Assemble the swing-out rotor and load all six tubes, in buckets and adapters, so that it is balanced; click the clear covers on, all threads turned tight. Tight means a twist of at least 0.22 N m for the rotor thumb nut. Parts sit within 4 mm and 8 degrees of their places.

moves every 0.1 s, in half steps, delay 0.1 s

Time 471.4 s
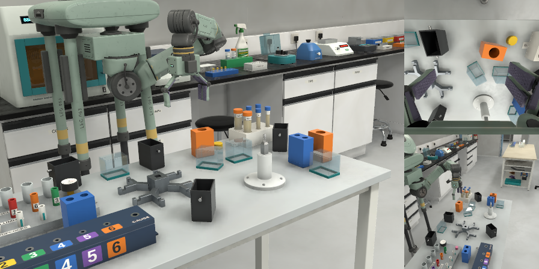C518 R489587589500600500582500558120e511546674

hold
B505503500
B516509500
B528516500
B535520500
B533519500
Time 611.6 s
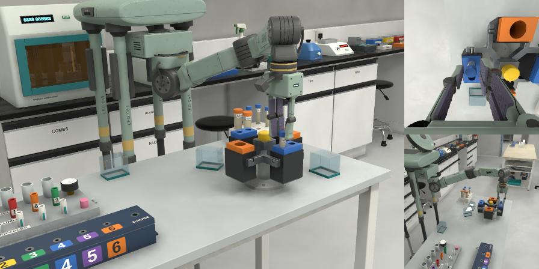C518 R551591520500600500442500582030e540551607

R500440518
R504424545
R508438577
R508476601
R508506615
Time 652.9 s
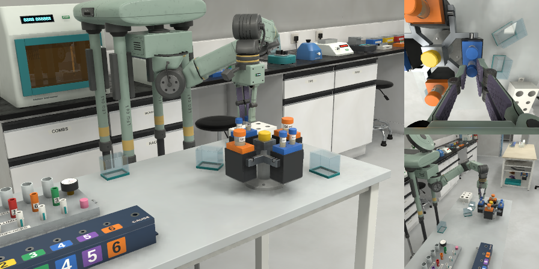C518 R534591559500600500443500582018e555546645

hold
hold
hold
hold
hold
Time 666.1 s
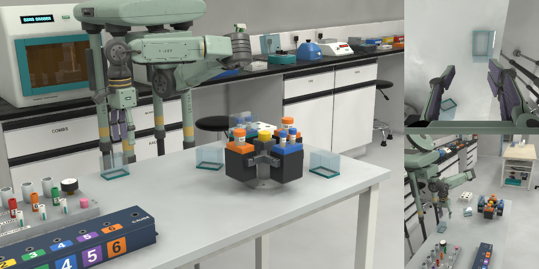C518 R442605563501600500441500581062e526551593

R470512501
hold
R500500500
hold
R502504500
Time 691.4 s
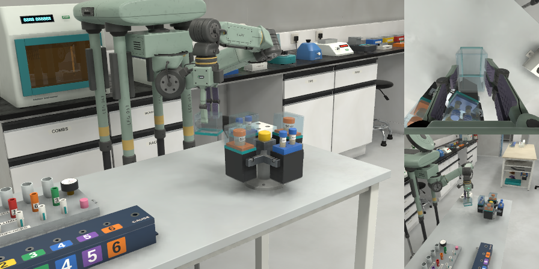C518 R506590574500600500538500592047e557550645

R547410448502464500500
R564436431500458500500
R577466418498454498500
R584488411498452498500
R582500412498454498500
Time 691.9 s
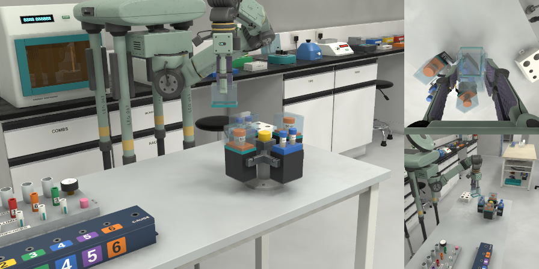C518 R519569559499600501506499600047e550539638

R584504413498454498500
R586506411498452496500
R586510409498452496500
R582516412498454498500
R575524420498458498500
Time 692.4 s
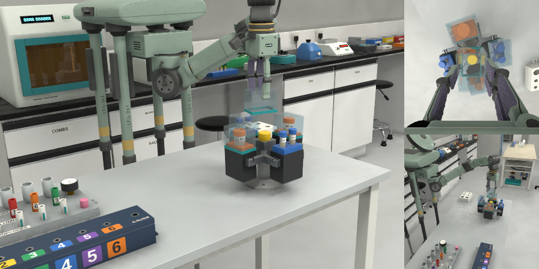C518 R542569536499600501463499593047e542539620

R555532442498470496500
R533532465498484496500
R517522483498492496500
hold
R502502500
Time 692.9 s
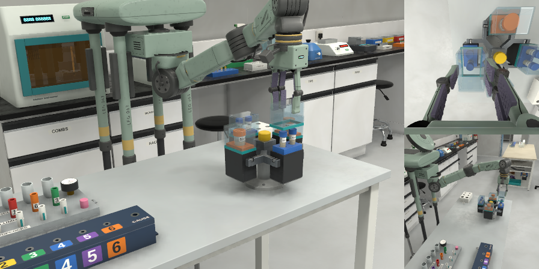C518 R554575523500600500442500582047e535544605

hold
R500502500502500500500
R500516496506500500500
R501532492508498501500
R501540490512498501500
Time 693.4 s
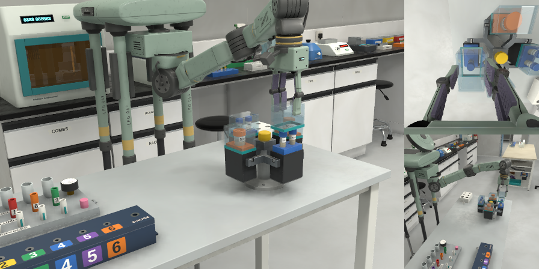C518 R555577522500600502442499581047e535545604

R501540488516500501500
R499532490514500501500
R499522494510500499500
R500512498
R500506500
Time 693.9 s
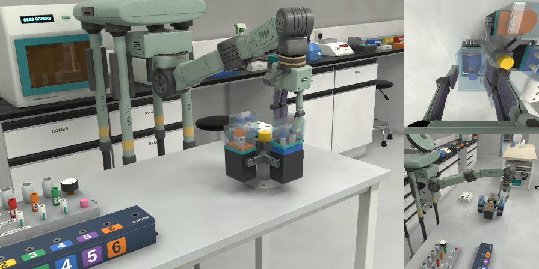C518 R555586520499599513442488580047e527551593

R502504502
R501502506
R499500508498500500500
R500498506
R500500504498500500500
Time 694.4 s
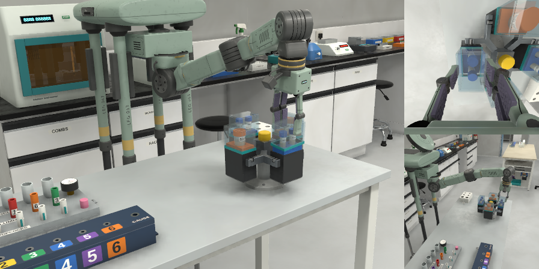C518 R555587521499599513441489580047e530551596

R498504504496500500500
R500508506492500499500
R501508506488500501500
R501508506486500501500
R500506504486500501500
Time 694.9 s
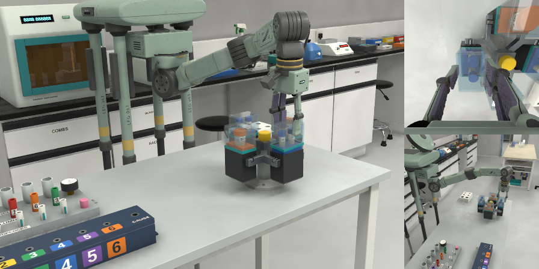C518 R555589522500600507441494581047e537550603

hold
hold
R500502498500500500500
hold
R500500500
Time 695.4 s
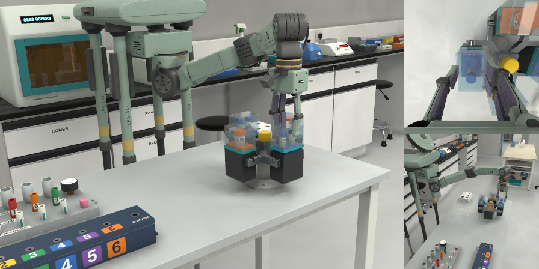C518 R555590522500600501441499581047e541550609

hold
R500502500
R500508500
R498516502
R498518502
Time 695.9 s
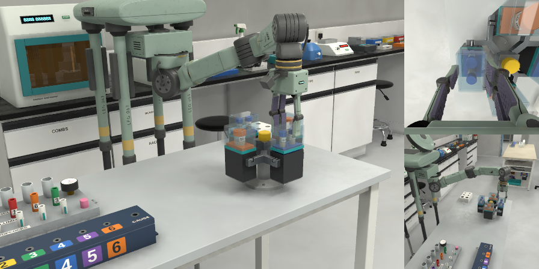C518 R555590522500600501441499581047e541551609

R500522500
R500530500
hold
R500530498
R500522498
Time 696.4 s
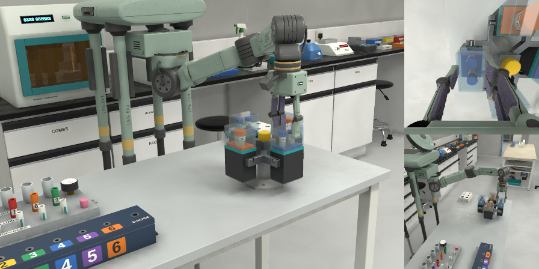C518 R554591523501600499441501581047e543551610

R500510498
R500502500
R500494500
R500490500500500500500
hold
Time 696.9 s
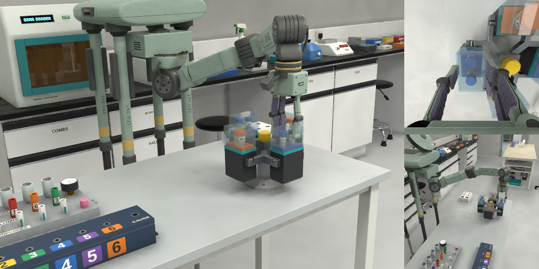C518 R555591522500600500441500581047e542551609

hold
hold
hold
hold
hold
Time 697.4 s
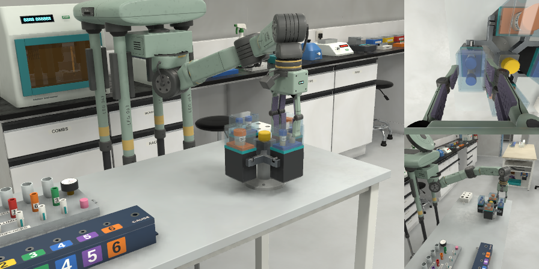C518 R555590522500600500441500581047e542551609

hold
R502504500502500500500
R502508500504500502500
R500508498
R498504498500500500512
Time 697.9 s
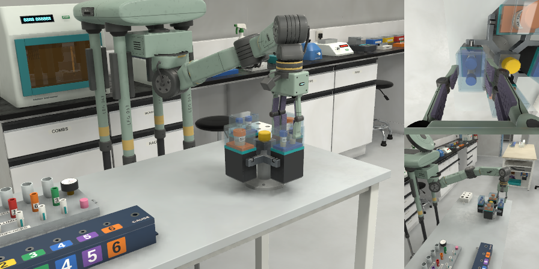C518 R555591523499600502441498581047e541551608

hold
R500502500
hold
R500496500
R500480500
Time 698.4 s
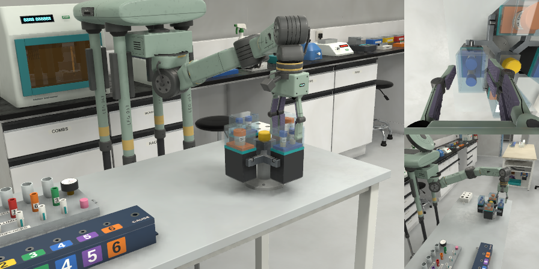C518 R555591522499600502441498581059e541551608

R500460500
R500436502
R500422502
R498436502498500498500
R498456500
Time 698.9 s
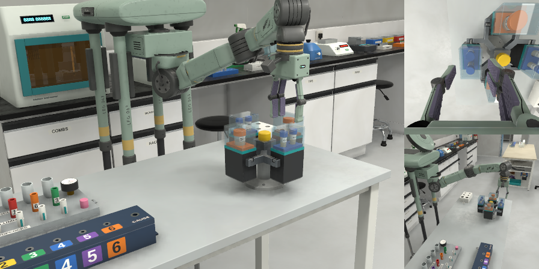C518 R555578523499600501441498581059e536546605

R500478500498500498500
hold
R500502500500500500500
hold
R500500500
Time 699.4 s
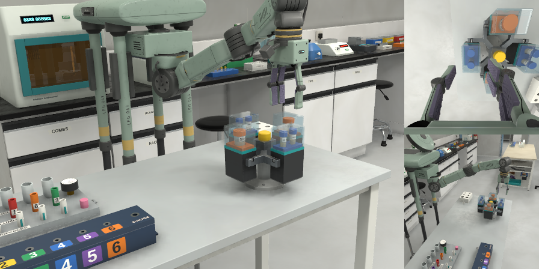C518 R555572523500600500441500581059e534543604

hold
hold
hold
hold
hold
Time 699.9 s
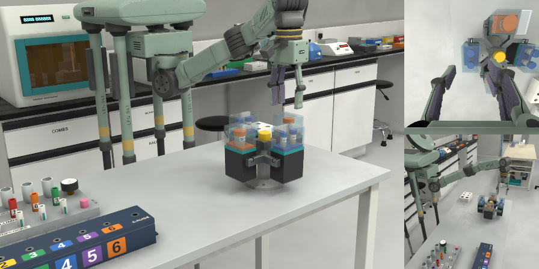C518 R555572523500600500441500581059e534543604

hold
hold
hold
hold
hold
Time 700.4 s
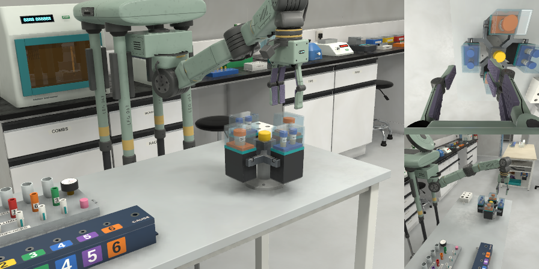C518 R555572523500600500441500581059e534543604

hold
hold
hold
hold
hold
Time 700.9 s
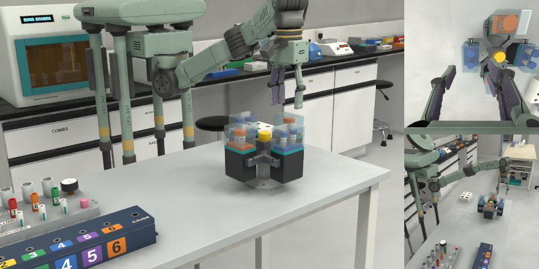C518 R555572523500600500441500581059e534543604

done
